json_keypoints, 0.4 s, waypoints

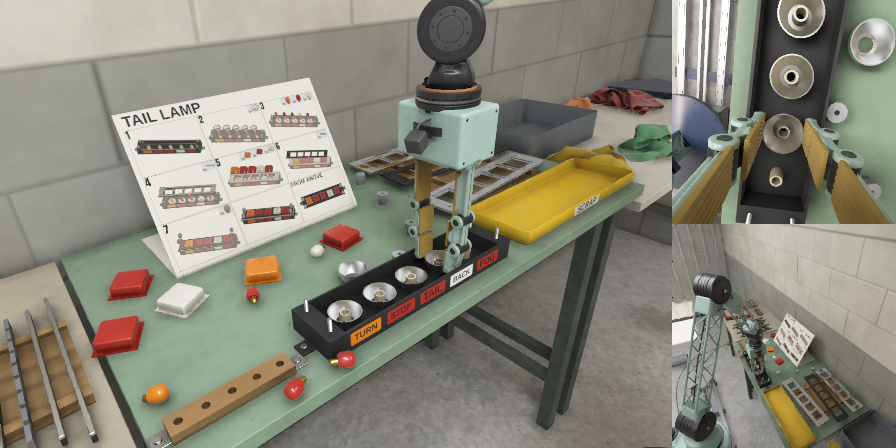R 585 -46 48, 0 0 -100, 76 -66 0, 48. Base. Camera 606 619 444, 19 -86 -46, -98 -19 -5
{"arm": {"points": [584.3, -46.3, 168.5, 559.1, -24.0, 48.4, 610.3, -68.5, 48.5]}, "base": [0.0, 0.0, 0.000]}

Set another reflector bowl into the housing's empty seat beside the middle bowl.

{"arm": {"points": [584.7, -46.7, 169.1, 553.8, -19.4, 49.1, 616.4, -73.8, 49.2]}, "base": [-0.2, -0.1, 0.000]}
